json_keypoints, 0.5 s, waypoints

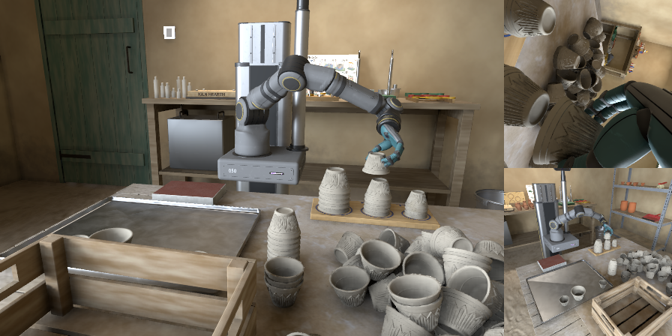R 338 415 166, 53 -62 -58, 76 65 1, 47, tips 12 8 105, 18 69 105, 3 66 105. Base. Camera 1308 284 379, -94 -21 -25, -22 97 0
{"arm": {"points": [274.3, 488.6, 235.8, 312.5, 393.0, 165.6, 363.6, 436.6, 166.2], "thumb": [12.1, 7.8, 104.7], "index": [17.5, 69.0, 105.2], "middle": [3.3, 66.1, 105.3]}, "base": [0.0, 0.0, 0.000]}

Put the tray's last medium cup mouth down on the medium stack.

{"arm": {"points": [264.8, 497.6, 213.8, 318.1, 408.1, 148.7, 355.6, 445.5, 149.5], "thumb": [13.1, 20.4, 103.9], "index": [17.3, 60.2, 104.3], "middle": [3.4, 61.7, 104.0]}, "base": [0.6, -0.2, 0.000]}
